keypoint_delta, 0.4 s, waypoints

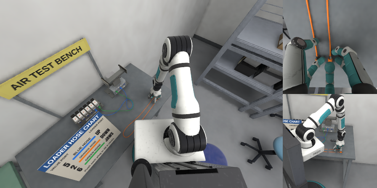R 131 937 489, 0 100 -1, 6 1 100, 53, tips 0 -60 146, 21 -7 147, 14 19 147, 12 -17 93, -21 -7 147. Base. Camera 1797, 0 88 48, 100 0 0

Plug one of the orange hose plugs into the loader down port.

R500507501499500495500500504t500500500i499501499m502502500r500500501l500501500 B500500500
